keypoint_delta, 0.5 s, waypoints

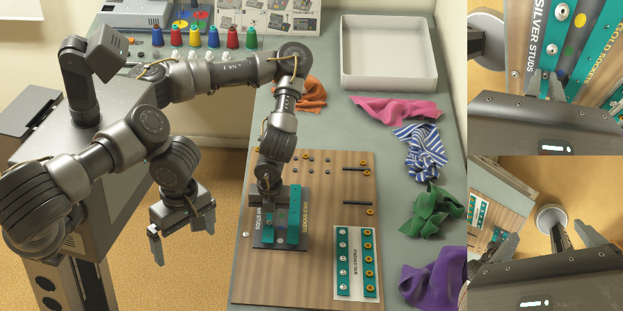R -122 996 878, 0 100 0, -77 0 -64, 110. L 60 1407 1317, 0 100 0, 99 0 -10, 17. Base. Camera 1452, -2 66 75, 100 3 0

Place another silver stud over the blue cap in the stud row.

R500500500 L500499500515501499486501502 B500500500
